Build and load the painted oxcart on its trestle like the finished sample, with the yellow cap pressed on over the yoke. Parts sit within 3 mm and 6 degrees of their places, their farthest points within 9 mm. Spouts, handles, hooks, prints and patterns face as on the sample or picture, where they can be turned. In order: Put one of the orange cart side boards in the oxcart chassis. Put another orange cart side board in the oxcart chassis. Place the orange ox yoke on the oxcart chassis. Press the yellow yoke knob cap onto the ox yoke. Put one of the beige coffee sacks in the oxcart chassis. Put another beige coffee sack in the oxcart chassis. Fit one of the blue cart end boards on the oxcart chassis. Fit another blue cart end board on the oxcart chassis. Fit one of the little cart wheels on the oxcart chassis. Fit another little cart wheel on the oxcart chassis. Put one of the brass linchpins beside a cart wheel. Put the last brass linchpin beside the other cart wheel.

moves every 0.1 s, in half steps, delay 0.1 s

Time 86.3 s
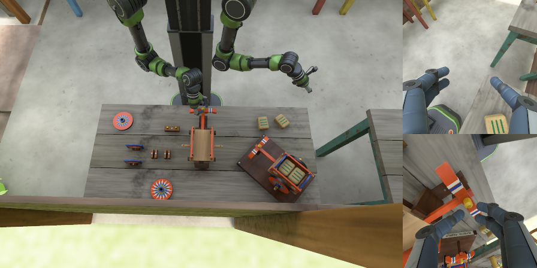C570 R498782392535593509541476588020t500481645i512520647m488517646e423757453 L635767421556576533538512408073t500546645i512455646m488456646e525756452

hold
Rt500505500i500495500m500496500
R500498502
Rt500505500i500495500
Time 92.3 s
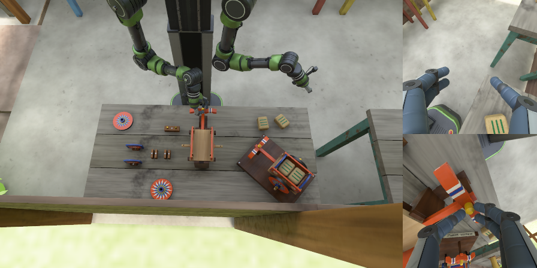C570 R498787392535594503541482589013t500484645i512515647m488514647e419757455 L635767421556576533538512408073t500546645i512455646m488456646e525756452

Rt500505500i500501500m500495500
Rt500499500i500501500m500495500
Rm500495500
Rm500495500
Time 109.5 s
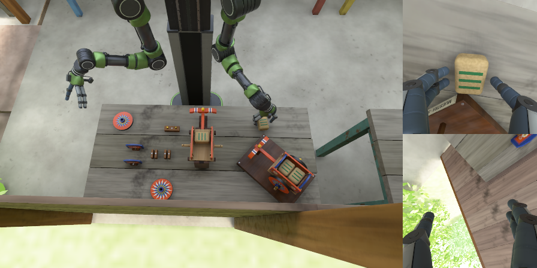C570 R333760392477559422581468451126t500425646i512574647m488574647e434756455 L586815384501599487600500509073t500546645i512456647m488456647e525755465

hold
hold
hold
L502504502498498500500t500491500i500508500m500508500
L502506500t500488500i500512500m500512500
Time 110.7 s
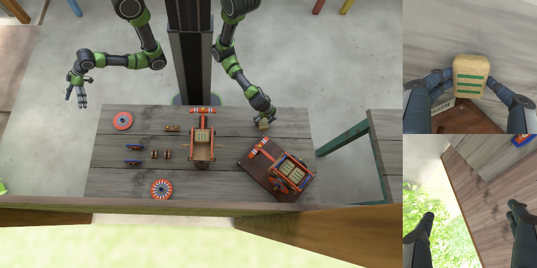C570 R333760392477559422581468451126t500425646i512574647m488574647e434756455 L586817384501599486599500510053t500535645i512465646m488465647e525755464

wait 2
L500496502
L500484502
L498468500500502500500
L486442486500514502500
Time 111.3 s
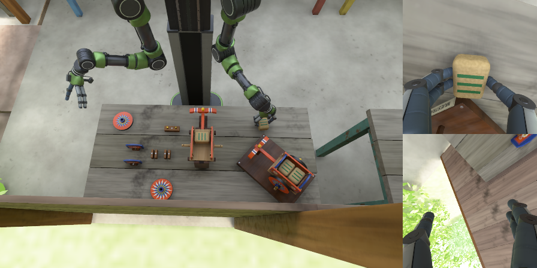C570 R333760392477559422581468451126t500425646i512574647m488574647e434756455 L586816384501599486600500510053t500535645i512465646m488465646e525755464

L467418471500528504500
L447404455502542506500
L431400446502550506500
L419404440502554508500
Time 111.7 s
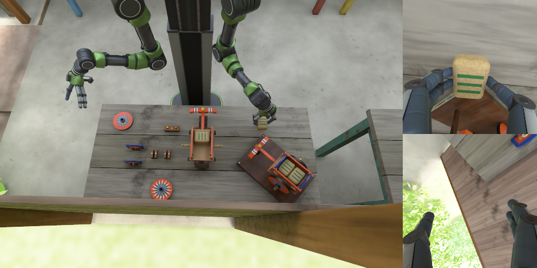C570 R333760392477559422581468451126t500425646i512574647m488574647e434756455 L581803379497599487600502495053t500535645i512465646m488465646e526755465

L410408438502554508500
L404412438500552506500
L403416440500552506500
L399418440500550504500
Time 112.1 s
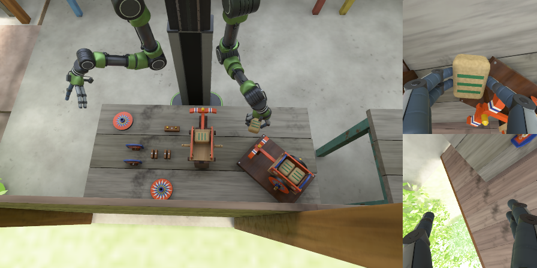C570 R333760392477559422581468451126t500425646i512574647m488574647e434756455 L566789369491599489594505466053t500535645i512465646m488465646e530756461

L396420438500550504500
L394424439500550504500
L392426439500550504500
L390430439500550502500
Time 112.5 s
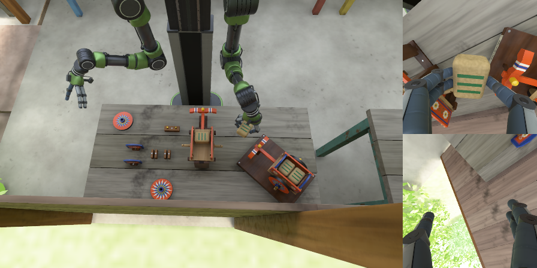C570 R333760392477559422581468451126t500425646i512574647m488574647e434756455 L550776359487599493581506441053t500535645i512465646m488465646e534757452

L388432439498552502500
L388436439498552502500
L386440439498554502500
L382448437496556500500
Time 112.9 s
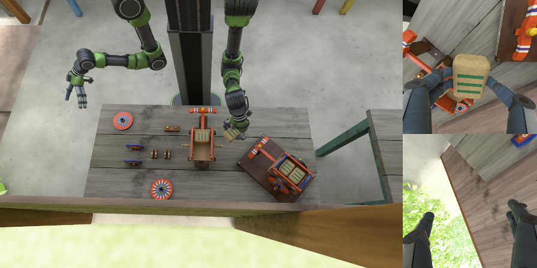C570 R333760391477559422581468451126t500425646i512574647m488574647e434756455 L532766348485599497561507421053t500535645i512465646m488465646e534756439

L380458435494560500500
L378478435494564500500
L378500437492566500500
L387532443492566498500
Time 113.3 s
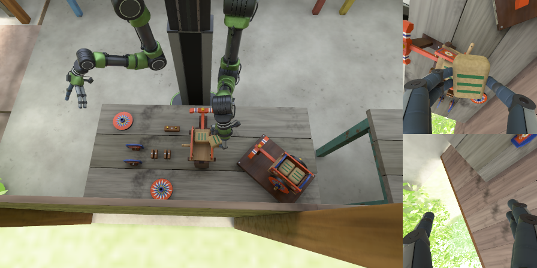C570 R333760391477559422581468451126t500425646i512574647m488574647e434756455 L513760338485599500531504405053t500535645i512465646m488465646e530754425

L401556450492560498500
L429562466492544500500
L460556481494526502500
L482538492496512502500
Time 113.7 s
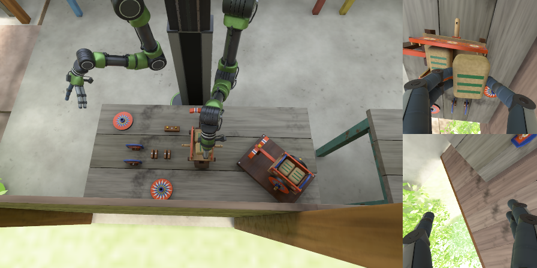C570 R333760391477559422581468451126t500425646i512574647m488574647e434756455 L497768330487599501501501400053t500535645i512465646m488465646e527752420

L496520500
hold
hold
L502500502
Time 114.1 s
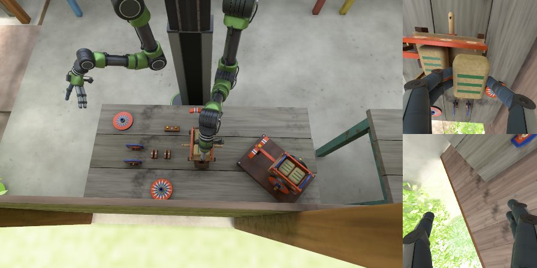C570 R333760392477559422581468451126t500425646i512574647m488574647e434756455 L496772329486599500497500400053t500535645i512465646m488465646e527753422

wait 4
L504498502
hold
hold
hold
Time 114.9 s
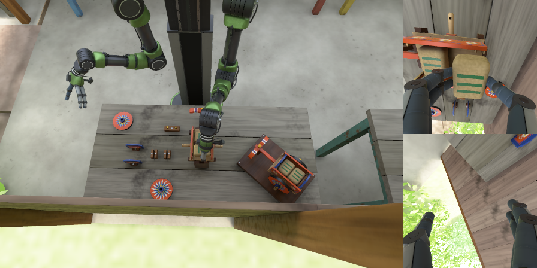C570 R333760392477559422581468451126t500425646i512574647m488574647e434756455 L496772329486599500498500400053t500535645i512465646m488465646e527753422

L498510504
L496524506
L496542506
L498554504500502500500
L500558504
